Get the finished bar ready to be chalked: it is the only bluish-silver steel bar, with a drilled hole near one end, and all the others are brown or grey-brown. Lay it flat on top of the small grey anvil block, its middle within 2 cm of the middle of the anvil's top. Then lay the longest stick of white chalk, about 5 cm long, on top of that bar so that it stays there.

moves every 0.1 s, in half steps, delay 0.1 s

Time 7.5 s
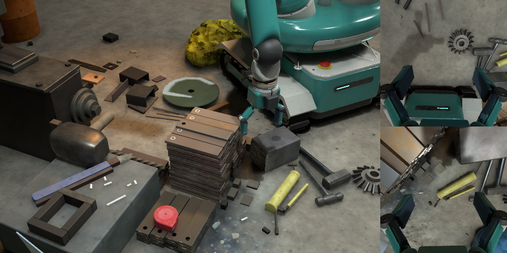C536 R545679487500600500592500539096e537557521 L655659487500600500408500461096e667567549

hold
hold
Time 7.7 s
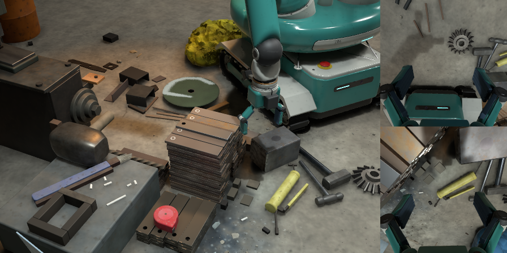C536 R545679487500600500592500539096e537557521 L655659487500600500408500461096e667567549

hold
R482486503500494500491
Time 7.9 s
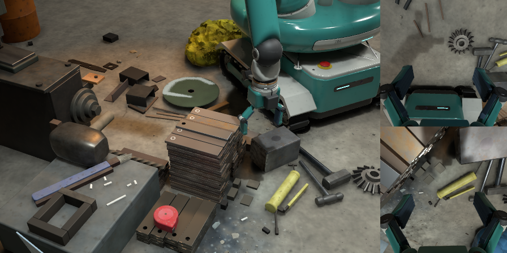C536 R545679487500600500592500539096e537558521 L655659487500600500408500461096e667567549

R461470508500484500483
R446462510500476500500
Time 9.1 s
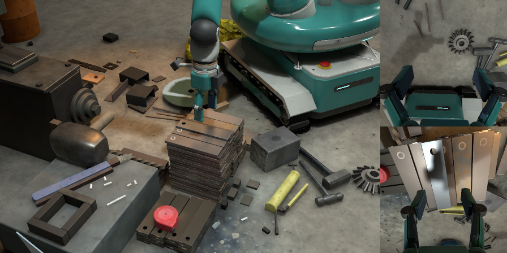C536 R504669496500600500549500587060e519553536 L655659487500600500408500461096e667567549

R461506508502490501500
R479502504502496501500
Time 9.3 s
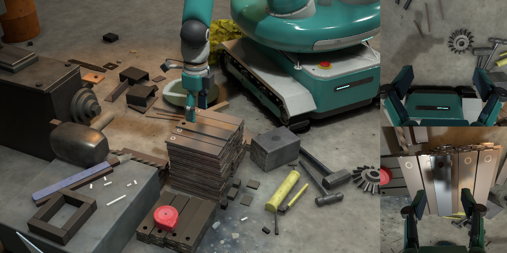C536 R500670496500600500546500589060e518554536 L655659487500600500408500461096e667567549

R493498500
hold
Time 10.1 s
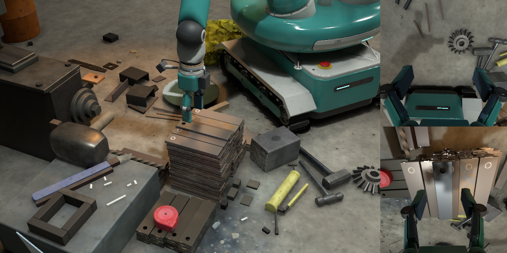C536 R499670497500600500545500589060e517555536 L655659487500600500408500461096e667567549

hold
hold
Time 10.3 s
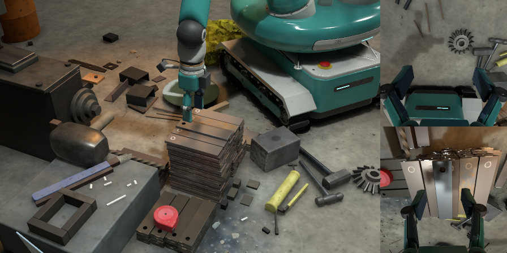C536 R499670497500600500545500589060e517554536 L655659487500600500408500461096e667567549

hold
R516514493500498500497
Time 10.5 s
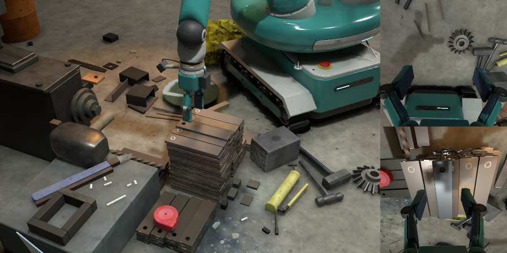C536 R499670497500600500545500589060e517554536 L655659487500600500408500461096e667567549

R531530486
R534538485500498500500
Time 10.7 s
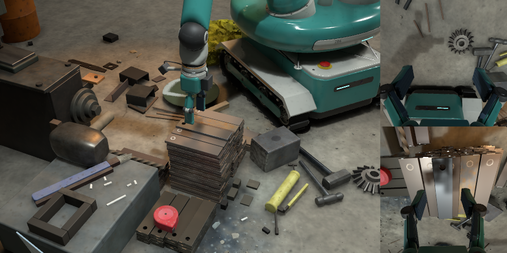C536 R501672495500600500544500590059e518555535 L655659487500600500408500461096e667567549

R526536487500498500497
R516530493
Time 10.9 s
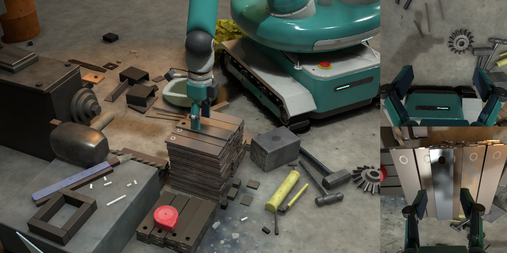C536 R506678494500600501543499590054e519560531 L655659487500600500408500461096e667567549

R504522498
R500510500
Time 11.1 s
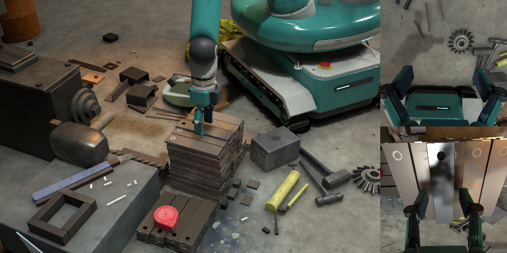C536 R506680493500600501543499590054e519561531 L655659487500600500408500461096e667567549

R500502500
hold
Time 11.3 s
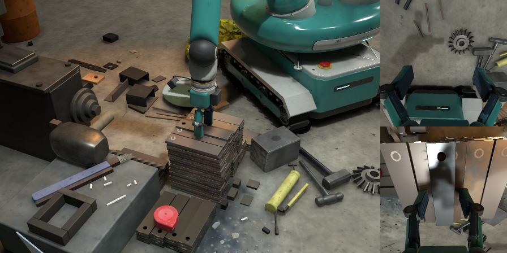C536 R506681493500600500543500590054e518562530 L655659487500600500408500461096e667567549

R500498500500500500470
hold
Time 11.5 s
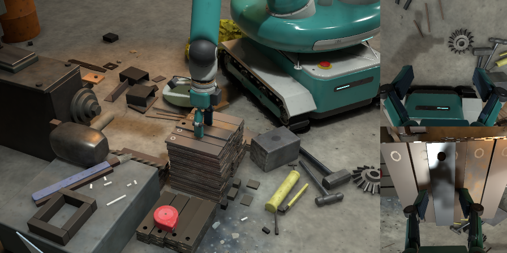C536 R506681493500600500543500590054e518562530 L655659487500600500408500461096e667567549

R500500500
hold
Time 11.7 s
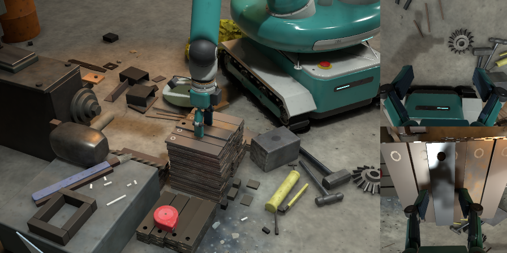C536 R506681493500600500543500590048e518562530 L655659487500600500408500461096e667567549

hold
hold
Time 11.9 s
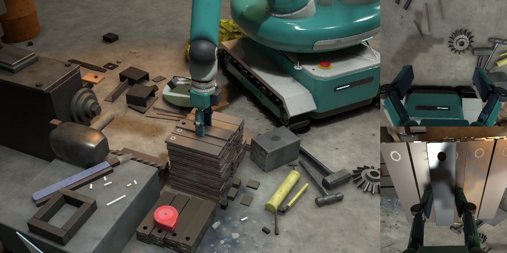C536 R506681493500600500543500590038e518562530 L655659487500600500408500461096e667567549

hold
hold
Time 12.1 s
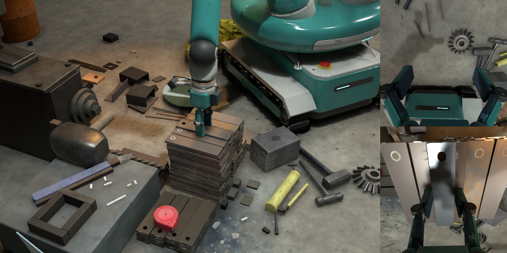C536 R506681493500600500543500590038e518562530 L655659487500600500408500461096e667567549

hold
R500472500
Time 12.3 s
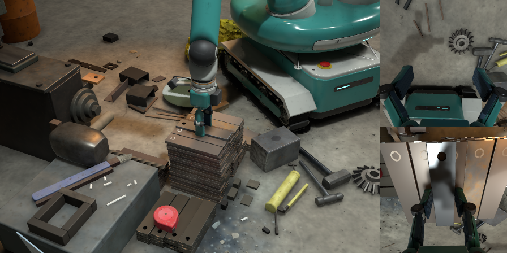C536 R506681493500600500543500590038e518562530 L655659487500600500408500461096e667567549

R502442501500496500500
R514414504498488499500
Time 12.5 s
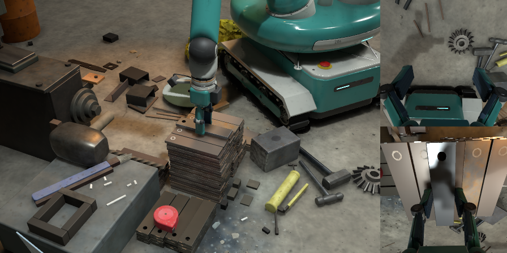C536 R506675493500600500542500591038e519558532 L655660487500600500408500461096e667567549

R531404511500480500500
R555414518500474500500
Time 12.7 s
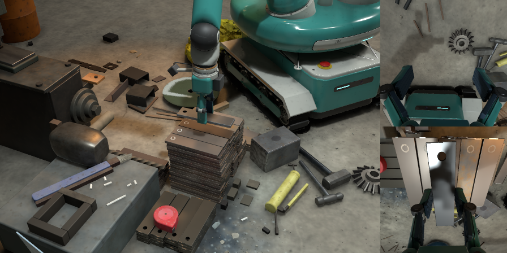C536 R510665494500600500535500594038e522549536 L655659487500600500408500461096e667567549

R576434525500472500500
R590458531500468500500
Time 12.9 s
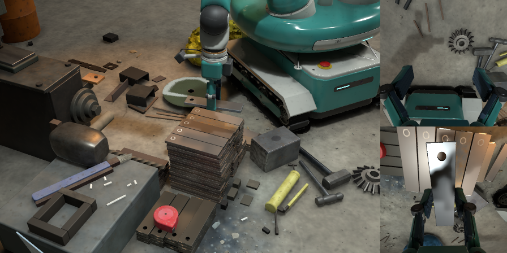C536 R515659496500600500528500596038e524545538 L655659487500600500408500461096e667567549

R600474535501466498500
R602490536501466498500
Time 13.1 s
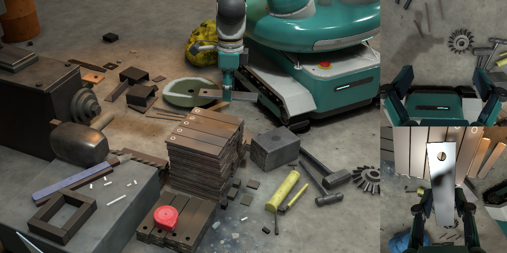C536 R526656500500600499515501599038e529539541 L655659487500600500408500461096e667567549

R600502535501464498500
R598522534501464498500
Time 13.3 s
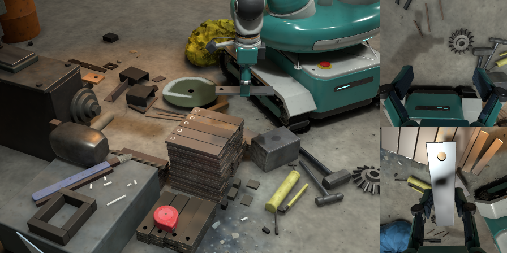C536 R537655504500600500502500600038e533536542 L655659487500600500408500461096e667567549

R592542532500464500500
R576564528500464500500
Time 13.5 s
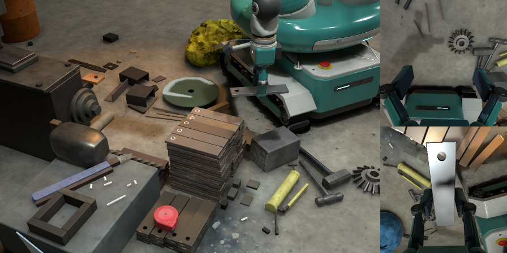C536 R550661508499600500484500599038e538537537 L655659487500600500408500461096e667567549

R560580521501466498500
R542590515501470498500
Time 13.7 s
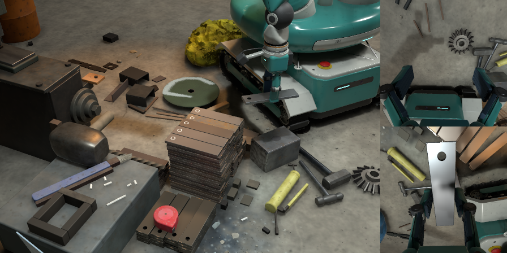C536 R556667510499600500474500597038e539540533 L655659487500600500408500461096e667567549

R528594511500472500500
R513588505498476499500
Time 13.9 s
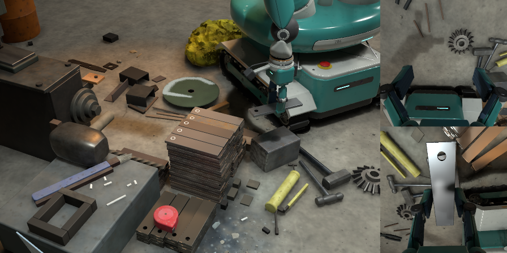C536 R561681512500600501461499592038e542554521 L655659487500600500408500461096e667567549

R504576500498482499500
R501558498500488500500
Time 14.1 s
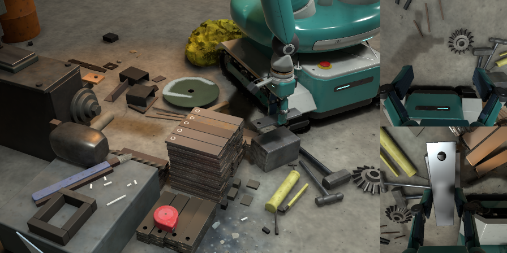C536 R561690512500600500454500589038e541563516 L655659487500600500408500461096e667567549

R498542499500492500500
R498520499
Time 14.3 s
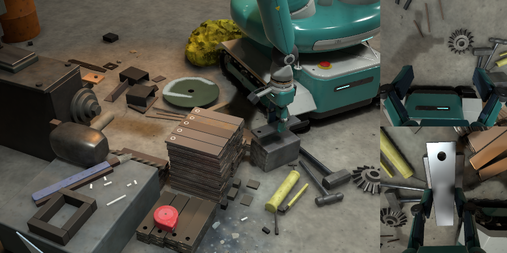C536 R561695512500600500452500587038e541566515 L655660487500600500408500461096e667567549

hold
hold
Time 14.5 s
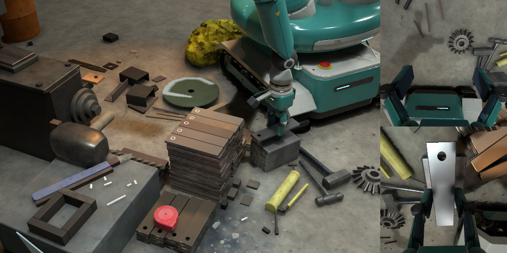C536 R561697512500600500451500587038e541569514 L655659487500600500408500461096e667567549

hold
R500496500
hold
R502504504
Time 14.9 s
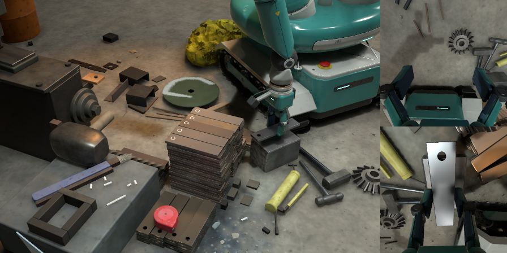C536 R561696512500600500451500587038e541569514 L655660487500600500408500461096e667567549

R507518508
R508528509
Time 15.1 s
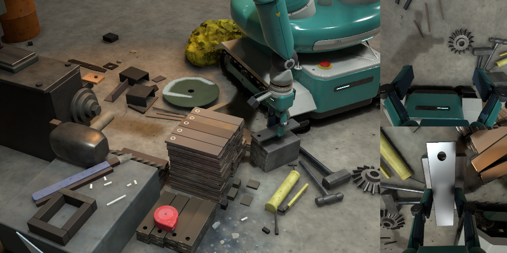C536 R562698512500600500451500587038e541570514 L655659487500600500408500461096e667567549

R507528508
R503522506
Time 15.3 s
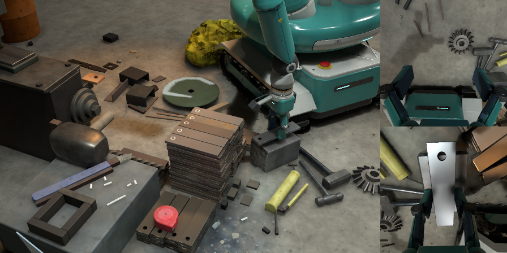C536 R563703514500600500451500587038e542575512 L655660487500600500408500461096e667567549

R501514503
R500508500
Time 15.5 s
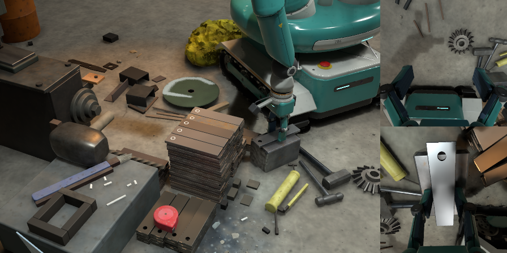C536 R563705514500600500451500587038e542578511 L655660487500600500408500461096e667567549

R501502498
R500502500500500500516
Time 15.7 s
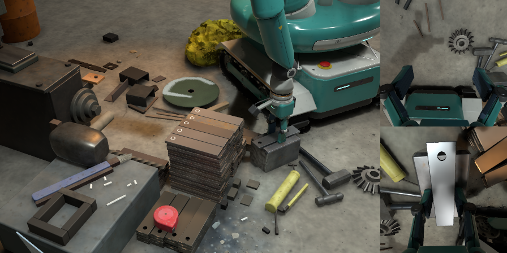C536 R563705514500600500451500587038e542578511 L655659487500600500408500461096e667567549

hold
hold
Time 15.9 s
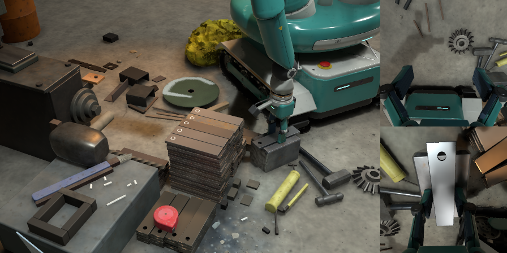C536 R563706514500600500451500587038e542578511 L655659487500600500408500461096e667567549

hold
hold
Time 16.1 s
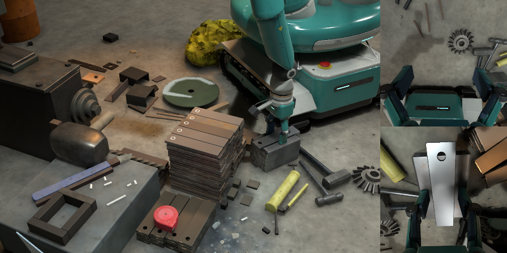C536 R563706514500600500451500587054e542579511 L655660487500600500408500461096e667567549

hold
hold
hold
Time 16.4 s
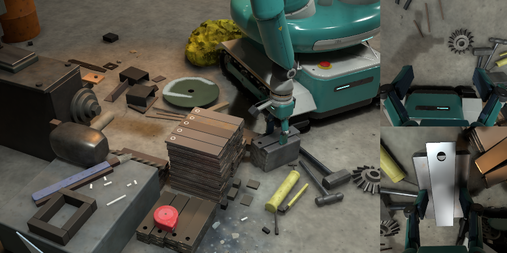C536 R563706514500600500451500587054e542579511 L655660487500600500408500461096e667567549

R500472500
R498444499499500502500
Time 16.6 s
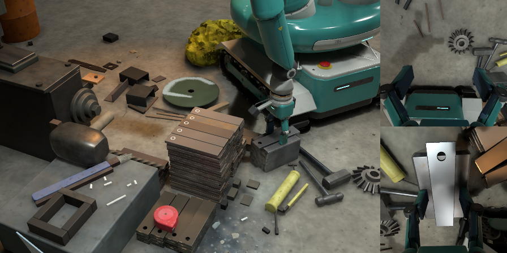C536 R563705514500600500451500587054e542579511 L655660487500600500408500461096e667567549

R492420493496498507500
R484410488493496512500
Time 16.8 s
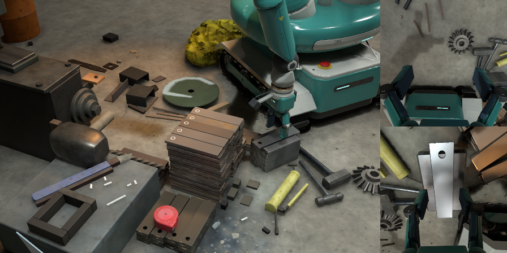C536 R562698514499600499451500587054e542573512 L655659487500600500408500461096e667567549

R465410477492496514500
R446420466491498516500
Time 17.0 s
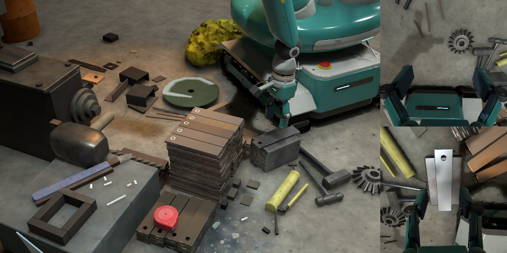C536 R559685511493600495449501586054e542558518 L655660487500600500408500461096e667567549

R431436456490498517500
R421452450489496519500
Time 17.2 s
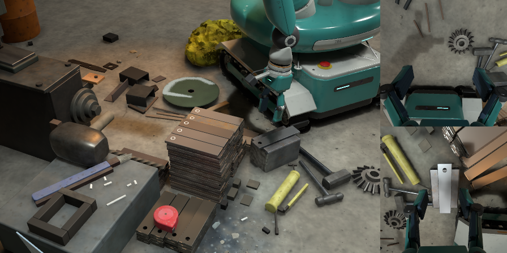C536 R553679508488599492449501586054e542554521 L655659487500600500408500461096e667567549

R414468446489496519500
R410478444488496521500
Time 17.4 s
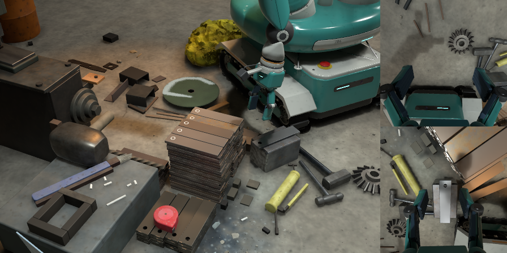C536 R541674500480597487447501585054e538549526 L655659487500600500408500461096e667567549

R409488441487496523500
R408492440485496522495
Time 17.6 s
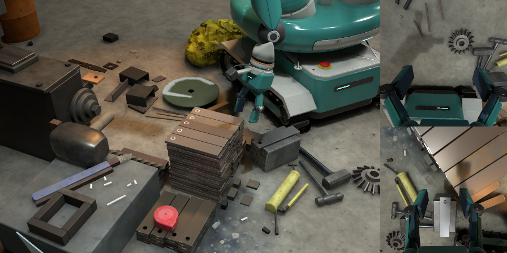C536 R534673496474595483446500584054e536550526 L655659487500600500408500461096e667567549

R409496441485496522500
R409496441484494523491
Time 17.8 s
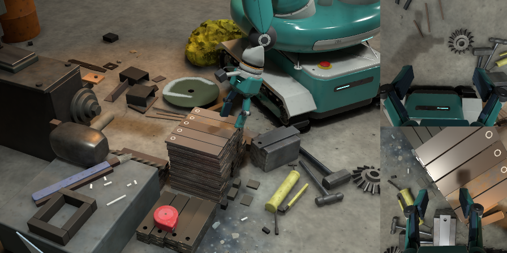C536 R521672488465591476444500583049e532553527 L655659487500600500408500461096e667567549

R409498441484494523500
R409498441484496521496
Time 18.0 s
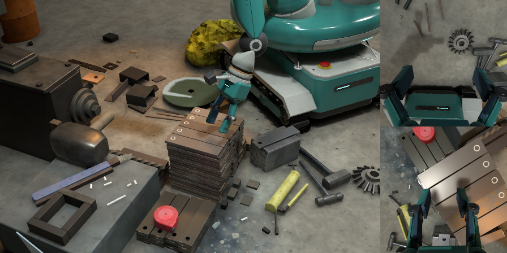C536 R510672481458586471442500582045e529556526 L655659487500600500408500461096e667567549

R411500442484496521500
R411500442484494521496
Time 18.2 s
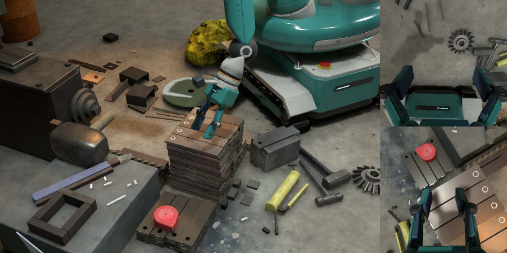C536 R500672475452580465441500581041e526560525 L655659487500600500408500461096e667567549

R411504442484494521500
R412510440485496519496
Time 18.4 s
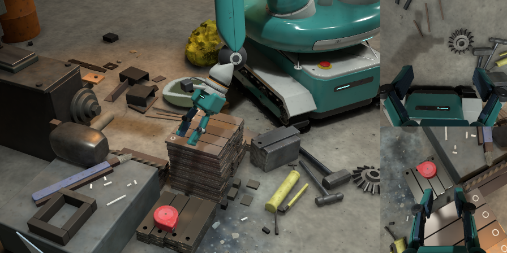C536 R490673469446574460439500580037e523565525 L655659487500600500408500461096e667567549

R412516440485496519500
R413522443485496519496
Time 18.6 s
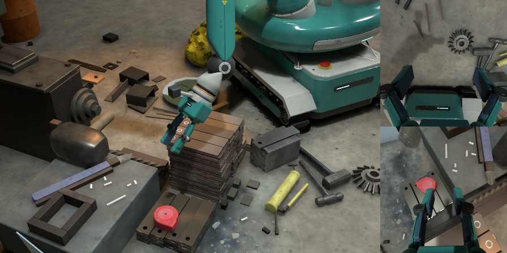C536 R482674464443570456439499579033e522568524 L655659487500600500408500461096e667567549

R418530446487496515500
R423536449488496514500
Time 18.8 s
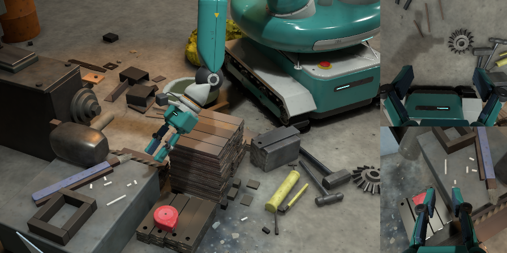C536 R470678456439562451438499578029e518581522 L655659487500600500408500461096e667567549

R435540456489496512500
R448544466491496508500
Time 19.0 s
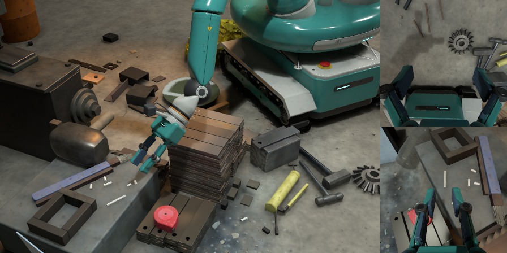C536 R462682452436557448437499577029e517592522 L655659487500600500408500461096e667567549

R462538474492498507500
R473530482495498504497
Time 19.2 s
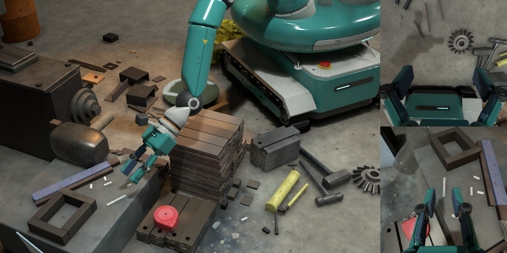C536 R458686449435555447436500577029e516596522 L655659487500600500408500461096e667567549

R488518489
R499506495500500500497
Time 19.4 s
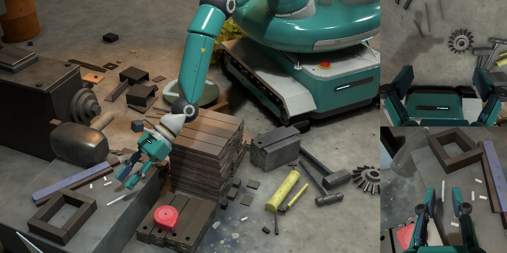C536 R456689448435553446436500577026e517605522 L655659487500600500408500461096e667567549

hold
hold
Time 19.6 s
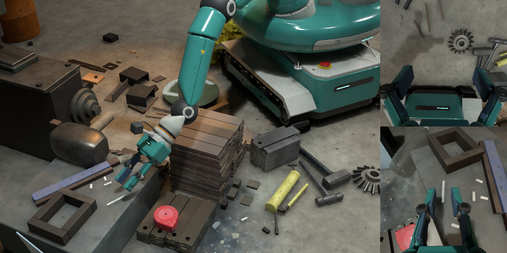C536 R456689447435553446436499577026e517605522 L655659487500600500408500461096e667567549

R502500501
hold
